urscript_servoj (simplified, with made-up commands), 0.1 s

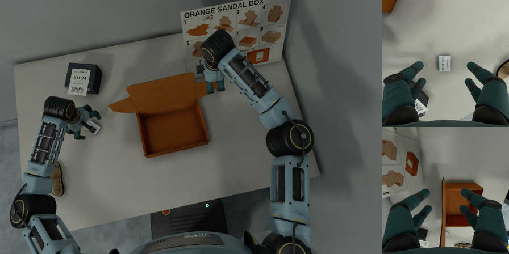R joints 85 21 -71 59 77 -102 -150, 595 -151 265, 0 0 -100, -99 -11 0, 56, tips 19 -36 131, 19 36 132, -19 37 131, -19 -36 131. L joints 48 44 -45 78 59 -95 -21, 535 329 111, 0 0 -100, -75 66 0, 79, tips 19 47 131, 19 -48 131, -19 -47 131, -19 48 131. Torso joints 720. Base. Camera 251 -38 1118, 22 -3 -98, -13 -99 0
right: servoj([1.4765, 0.3608, -1.2469, 1.0376, 1.3421, -1.7716, -2.6104])
right: rq_move(127)
right: set_thumb([0.019, -0.036, 0.131])
right: set_index([0.019, 0.036, 0.132])
right: set_middle([-0.019, 0.037, 0.131])
right: set_ring([-0.019, -0.036, 0.131])
left: servoj([0.8334, 0.7713, -0.7873, 1.3615, 1.0285, -1.6558, -0.3645])
left: rq_move(75)
left: set_thumb([0.019, 0.047, 0.131])
left: set_index([0.019, -0.048, 0.131])
left: set_middle([-0.019, -0.047, 0.131])
left: set_ring([-0.019, 0.048, 0.131])
set_torso([0.720])
set_base([0.000, 0.000, 0.0000])

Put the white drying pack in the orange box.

right: servoj([1.4769, 0.3593, -1.2470, 1.0350, 1.3420, -1.7716, -2.6115])
right: set_index([0.019, 0.036, 0.131])
right: set_middle([-0.019, 0.036, 0.131])
left: servoj([0.8274, 0.7359, -0.8025, 1.2627, 1.0047, -1.5947, -0.4074])
left: rq_move(96)
left: set_thumb([0.019, 0.042, 0.131])
left: set_index([0.019, -0.044, 0.131])
left: set_middle([-0.019, -0.042, 0.131])
left: set_ring([-0.019, 0.043, 0.131])
set_base([0.000, 0.000, 0.0001])
